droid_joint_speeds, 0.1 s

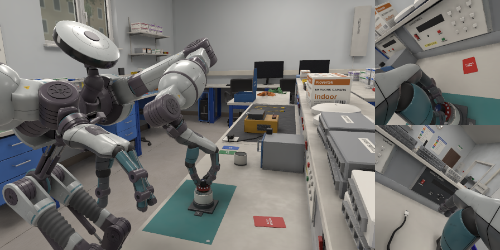R joints 64 115 -28 139 49 -54 78, 584 -484 194, 28 -16 -95, 91 -28 31, 119, tips 21 -14 152, 30 130 154, 6 130 154. L joints 150 6 -110 108 83 -94 137, 646 -131 97, 0 1 -100, -79 -62 0, 14, tips 22 -40 153, 34 -75 155, 9 -73 154. Torso joints 286. Base. Camera 877 -919 458, -32 92 -22, 94 33 -2

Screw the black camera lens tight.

[0.03, 0.02, -0.08, 0.01, -0.04, 0.04, 0.03, 0.00, 0.000, 0.000, 0.000, 0.000, 0.000, 0.000, 0.000, 0.000, 0.000, -0.22, 0.52, 0.17, 0.46, -0.89, 0.73, -1.64, 0.99, 0.000, 0.000, 0.000, 0.000, 0.000, 0.000, 0.000, 0.000, 0.000, 0.012, 0.000, 0.000, 0.00]
